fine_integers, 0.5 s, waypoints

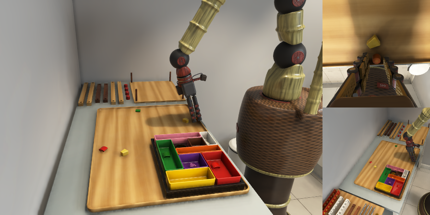R 419 102 895, -30 -10 -95, 33 -95 0, 34. Base. Camera 422 1164 1379, 13 -91 -39, -99 -15 3
41859,10240,89542,30081,5054,-4856,3392,0,0,0

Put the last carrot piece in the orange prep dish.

41865,10275,89482,30080,5053,-4863,1692,-8,1,0
